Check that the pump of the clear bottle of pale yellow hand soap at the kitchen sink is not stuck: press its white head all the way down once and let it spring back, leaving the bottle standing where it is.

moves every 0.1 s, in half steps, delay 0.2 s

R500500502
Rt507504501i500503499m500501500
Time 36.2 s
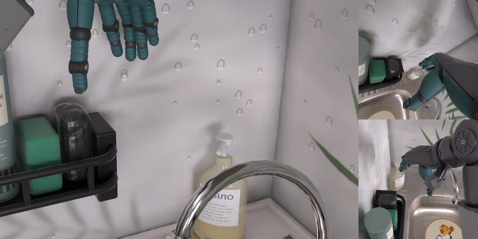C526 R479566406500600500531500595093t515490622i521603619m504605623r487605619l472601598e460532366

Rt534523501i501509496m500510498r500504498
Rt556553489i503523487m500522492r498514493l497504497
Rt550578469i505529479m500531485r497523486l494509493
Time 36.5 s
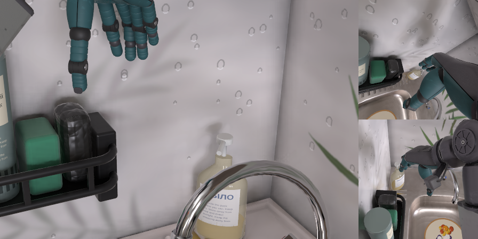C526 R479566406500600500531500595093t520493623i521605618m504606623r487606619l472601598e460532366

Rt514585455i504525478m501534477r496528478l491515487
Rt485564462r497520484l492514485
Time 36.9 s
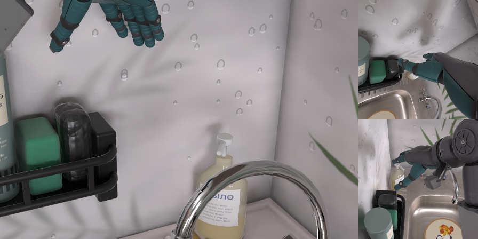C526 R479566406500600500531500595044t576581587i526637596m504644604r484633601l464614589e460532366

Rt495494506i493473522m499477517r500495504l500498502
Rt491478512i491444527m499432522r502456522l502480514
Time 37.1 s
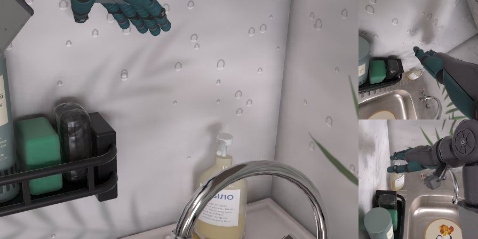C526 R479566406500600500531500595029t563600576i526639594m505648599r483639596l461618584e460532366

Rt481465510i494426517m501405499r506411509l510443516
Rt470457499i498444505m503417471r508407478l516425495
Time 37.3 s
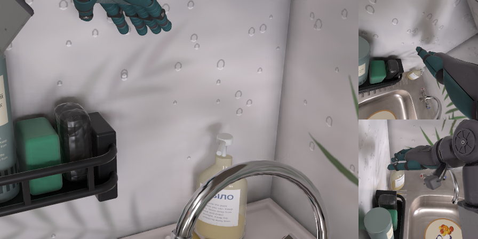C526 R479566406500600500531500595021t559600578i524629604m504642605r483639596l461618584e460532366

Rt474466493i500471498l514440476
Rt482478494i500491498m502486481r503479476l513472475
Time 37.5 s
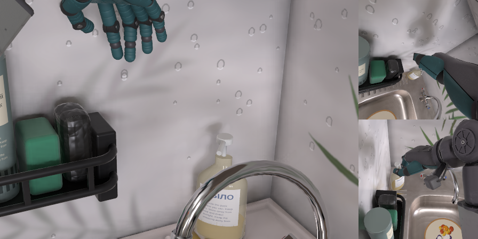C526 R479566406500600500531500595000t549582587i517584623m503581622r486593618l465594600e460532366

Rt491490497m500496493r501495492l508492486
Rt497497498m500499496r500497492l503497493
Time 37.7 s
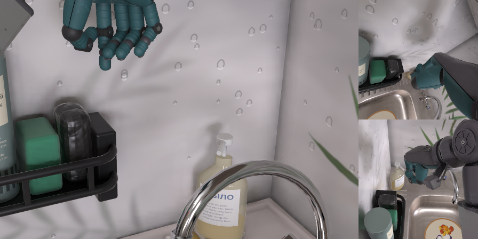C526 R479566406500600500531500595000t528551584i517556621m506538592r491536588l477537583e460532366

R506508504502504500500t498498499i500496499l502499495
R512518509506508500500i500496499l500499497
